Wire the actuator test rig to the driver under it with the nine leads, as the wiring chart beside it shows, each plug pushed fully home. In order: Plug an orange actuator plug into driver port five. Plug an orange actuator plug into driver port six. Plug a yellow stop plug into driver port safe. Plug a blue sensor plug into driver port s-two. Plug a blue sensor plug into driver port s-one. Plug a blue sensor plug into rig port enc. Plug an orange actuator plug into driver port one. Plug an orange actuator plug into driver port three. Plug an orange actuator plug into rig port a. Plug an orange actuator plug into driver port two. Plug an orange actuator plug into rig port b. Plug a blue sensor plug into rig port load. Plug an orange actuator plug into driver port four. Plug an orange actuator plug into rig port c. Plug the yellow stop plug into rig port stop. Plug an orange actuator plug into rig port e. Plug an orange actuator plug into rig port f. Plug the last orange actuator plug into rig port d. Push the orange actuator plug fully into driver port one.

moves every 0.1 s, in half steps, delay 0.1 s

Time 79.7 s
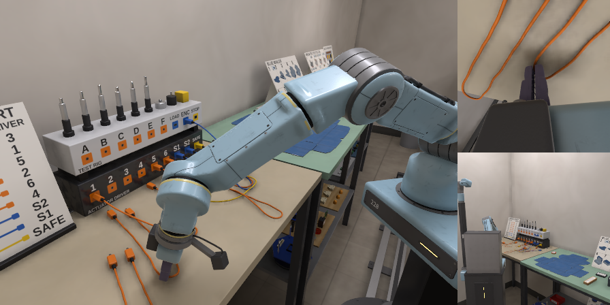C525 R471614356474597502508500600003e555526368

R515500479500524500500
R515500479500524500500
R515500479500526500500
R513500478502526500500
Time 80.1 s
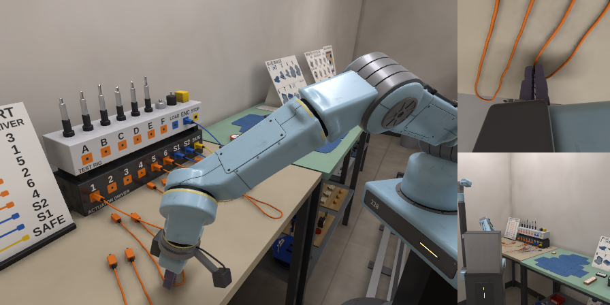C525 R475614350475597507530500595003e559527362

R513502478500526500500
R515504479500524500500
R514504483500524498500
R513506480500524498500
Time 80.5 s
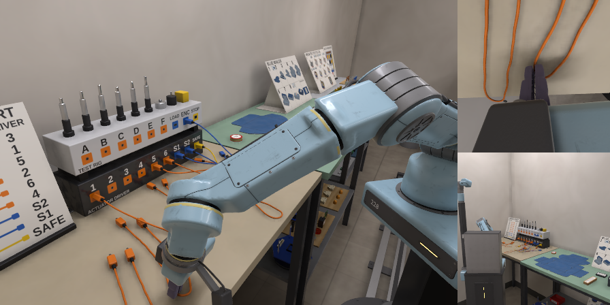C525 R478614346477596512548500588003e562530356

R513508480500522500500
R512510482500518500500
R509508488500516500521
R503504495
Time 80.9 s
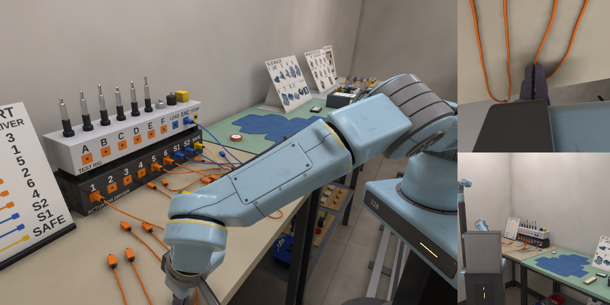C525 R481615342479597516561500580003e564534352

hold
hold
R500498500
R497476503501498502500
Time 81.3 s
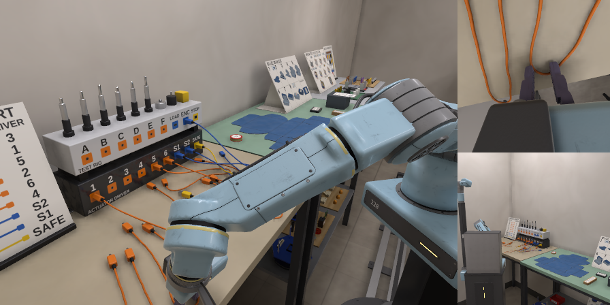C525 R481616341480597517565500576024e564535351

R491456514503496505500
R467460544504490509500
R444478575507486512500
R430486589509484514500
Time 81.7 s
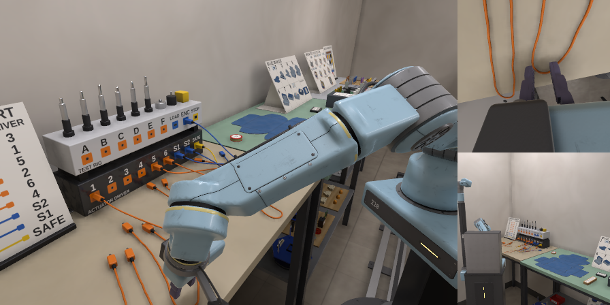C525 R478609345476595518562501579024e564530353

R430484589510482517500
R430484589510482517500
R430486590510482517500
R430486589509482516500
